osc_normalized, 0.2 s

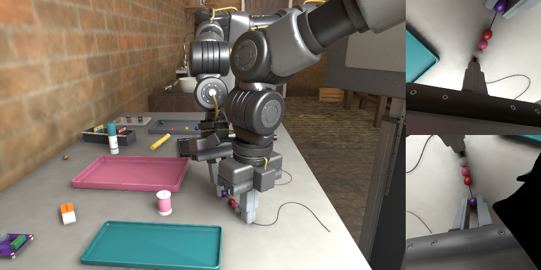R 559 -19 17, 1 30 -95, 100 -2 0, 15. L 557 82 14, 0 -4 -100, -99 -15 1, 0. Base. Camera 808 463 331, -37 -87 -33, -92 40 -2

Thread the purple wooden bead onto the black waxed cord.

[0.002, 0.060, 0.005, 0.056, 0.005, 0.000, 0.82, 0.002, 0.008, 0.004, -0.161, 0.003, 0.000, 1.00, 0.000, 0.000, 0.000]
